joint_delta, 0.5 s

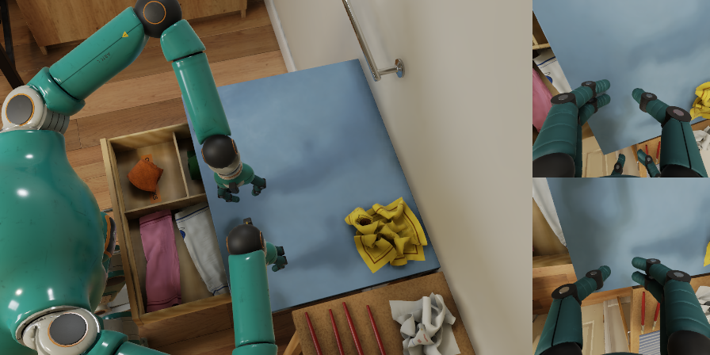R joints 102 62 -73 119 77 -83 81, 481 -122 840, 21 2 -98, 98 1 21, 29, tips 0 -24 146, 12 23 147, -12 23 147. L joints 137 51 -114 116 -92 53 80, 484 66 841, 23 -5 -97, 95 -20 24, 30, tips 0 24 146, 12 -23 147, -12 -23 147. Torso joints 389. Base. Camera 324 -467 2180, 15 38 -91, 96 -26 5

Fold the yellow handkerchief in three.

R502487496352455562380500t500500500i500500500m500500500 L467442508340479458364499t500500500i500500500m500500501 T499
